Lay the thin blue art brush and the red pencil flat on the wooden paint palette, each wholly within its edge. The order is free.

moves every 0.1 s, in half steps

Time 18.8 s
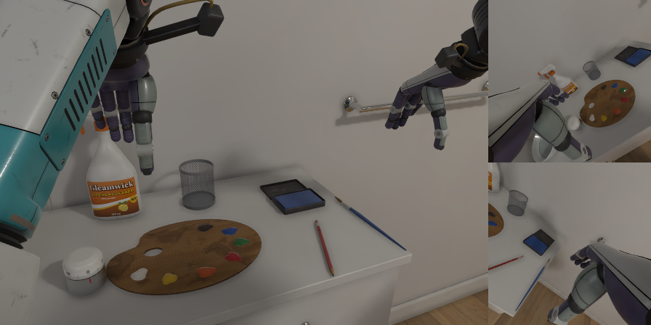C523 R575555408500600500464500593093t515490622i521603619m504605623r487605619l472601598e661538379 L465541357500600500536500407093t515510622i521397619m504395623r487394619l472398598e463543270

hold
Lm500501500
Li498500500m500515501r500508502l500502501
Li496500500m500539494r500536501l501519507
Li495500500m501558477r501558485l504543503
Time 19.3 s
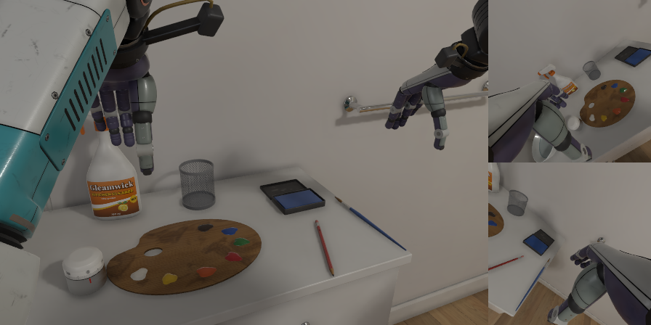C523 R575555408500600500464500593093t515490622i521603619m504605623r487605619l472601598e661538379 L465541357500600500536500407087t515510622i519397619m504420622r487415622l472408603e463543270

Lm502553465r503562465l509561482
Lm502532470r504541461l509550468
Li499500500r503518471l507528470
Lm501503493r501505486l503508483
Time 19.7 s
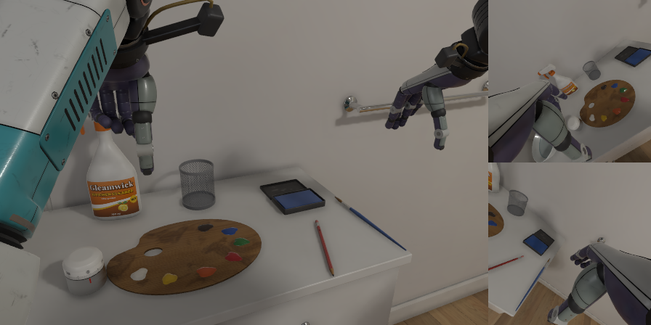C523 R575555408500600500464500593093t515490622i521603619m504605623r487605619l472601598e661538379 L465541357500600500536500407065t515510622i516397619m506463590r491467585l480465578e463543270

Ll502502494
L506502502500504500500t500496500i500503501r500501497l501501497
L514508507500512500500t500493500i500506502
L525516513500518500500t500490500i500509503l501500499
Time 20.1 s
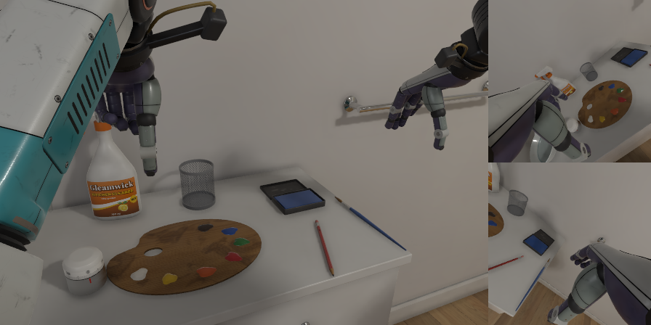C523 R575555408500600500464500593093t515490622i521603619m504605623r487605619l472601598e661538379 L467542358500600500531500405058t515505622i516401620m507463587r491469579l481468571e463543270

R501498498 L534520518500520500500t500489500i499510503r500500499
L541524523500522500500t500489496i499510497
L543528523500526500500t500488489i499511491
L544530526500528500500t500490487i501511486
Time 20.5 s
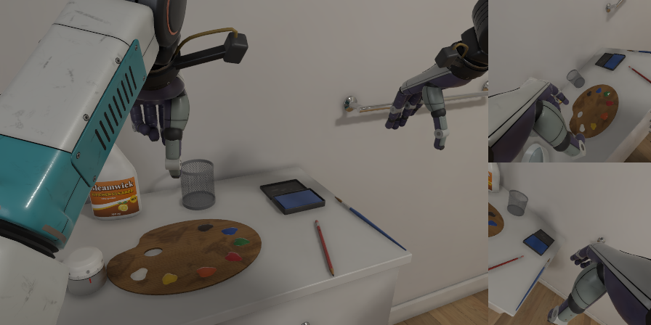C523 R575555408500600500464500593093t515490622i521603619m504605623r487605619l472601598e661538379 L476548363500600500513500401037t515490616i515414617m507463587r491469578l482468571e464546273

L544530526500528500500t501491488i502510486
L545530524501528498500t501492492i502510491
L545530524501530498500t501491495i501510496
L543528523500532500500t501490497i501510499
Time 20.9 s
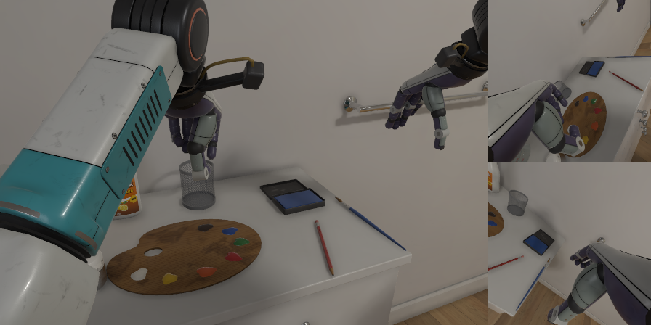C523 R575555408500600500464500593093t515490622i521603619m504605623r487605619l472601598e661538379 L484554368500600500493500400022t516481606i517425605m507463587r491469578l482468571e465550277

L543530523500534500500t501489498i501505500
L543530523500534500500t501491499i501505500
L543532523500534500500t500499499i500504499
L543532523501536498500t500501500
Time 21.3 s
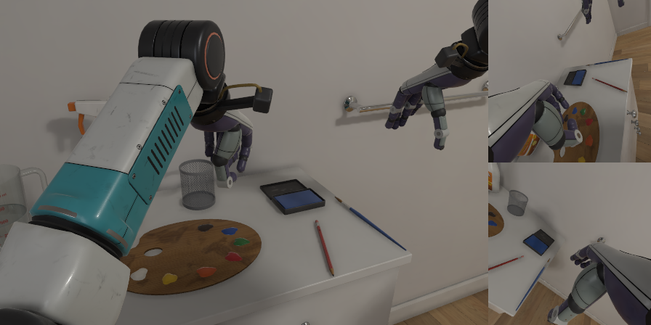C523 R575555408500600500464500593093t515490622i521603619m504605623r487605619l472601598e661538379 L495562374500600499464499407009t517472604i518433605m507463587r491469578l482468571e466554283

L542532525501536498500t500501500
L542532525502536501500t500497500i500501500e512512532
L543532523502536501500t500498499i500503499r500500499
L541532523500536500500t501493497i502508497m500502496r500501496l501500497
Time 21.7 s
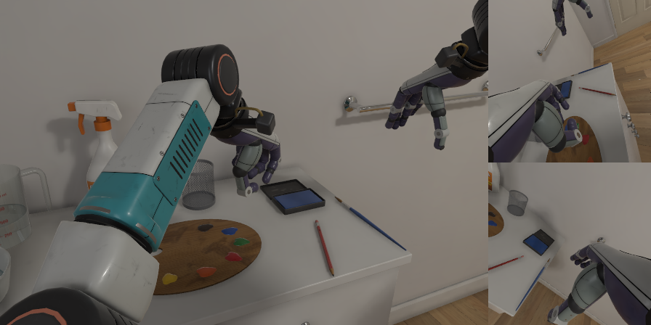C523 R575555408500600500464500593093t515490622i521603619m504605623r487605619l472601598e661538379 L503568379500600500443500418007t517471604i518435605m507463587r491469578l482468571e469557291

L541534523500538500500t501500500i500501500m499500500r500500499l501500500
L541536523500536500500t500500501i499498501m500500501
L540536520500536500500i499496502r500499502l500500502
L540534520500536500500r500500501
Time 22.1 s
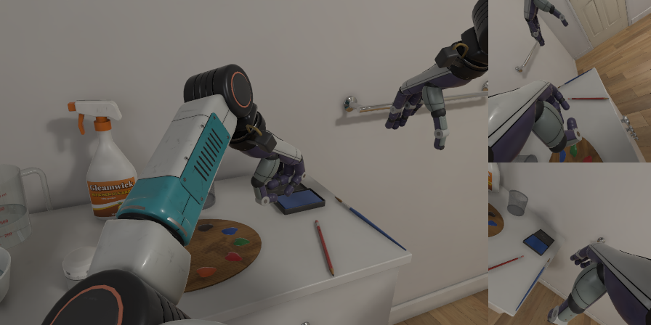C523 R575555408500600500464500593093t515490622i521603619m504605623r487605619l472601598e661538379 L512576384500600500422500438005t518469604i518436605m506464587r491469578l482468570e474561299

L539534522500534500500
L539536522500532500500
L539538522500532500500
L539540522500532500500
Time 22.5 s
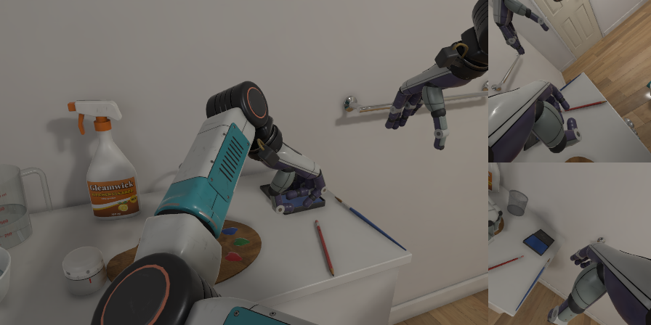C523 R575555408500600500464500593093t515490622i521603619m504605623r487605619l472601598e661538379 L521585389500600500409500460005t517470604i518436605m507464587r492469578l481468571e481565309

L537540521500530500500
L536540519500528500500
L536540519500528500500
L536540519502526501500
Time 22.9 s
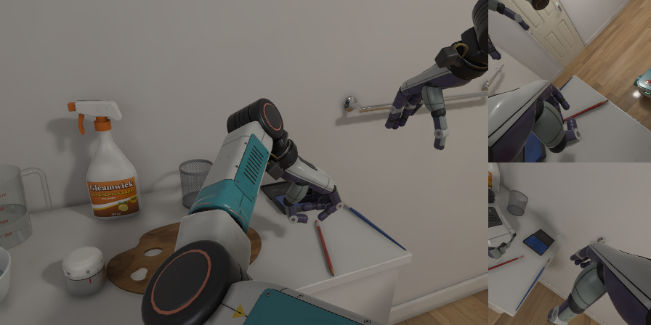C523 R575555408500600500464500593093t515490622i521603619m504605623r487605619l472601598e661538379 L530595394500600499401500484005t517470604i518436605m507464587r492469578l481468571e489568317

L534540518502524501500
L528538516500520500500
L523530512500518500500
L516520508500514500500
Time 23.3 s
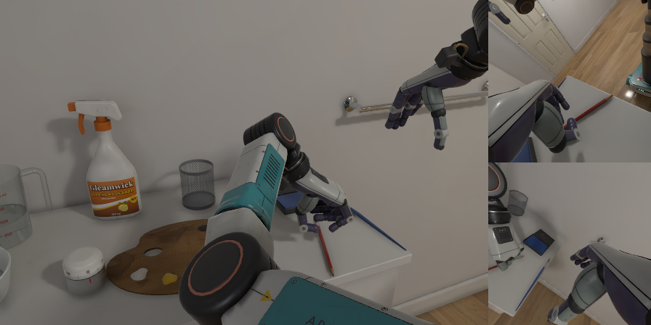C523 R575555408500600500464500593093t515490622i521603619m504605623r487605619l472601598e661538379 L536603397500600500400500499005t517470604i518436605m507464587r492469578l481468571e496570323

L507510505500508500500
L504504501
hold
L500500500
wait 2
